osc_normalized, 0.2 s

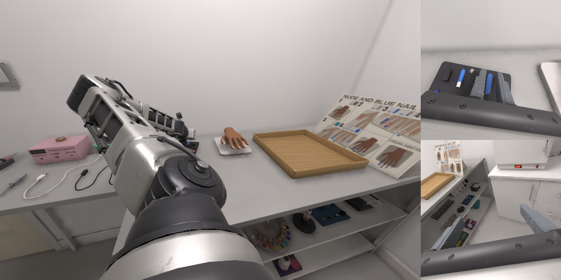R 379 -300 242, 76 50 -42, 55 -84 0, 110. L 83 802 52, 23 76 -61, 96 -29 0, 19. Base. Head 78 27. Camera 59 90 396, 19 87 -45, 98 -21 0

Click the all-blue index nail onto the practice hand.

[0.000, 0.000, 0.000, 0.000, 0.000, 0.000, -1.00, 0.000, 0.000, 0.000, 0.000, 0.000, 0.000, 0.65, 0.000, 0.000, 0.000, 0.000, 0.000]
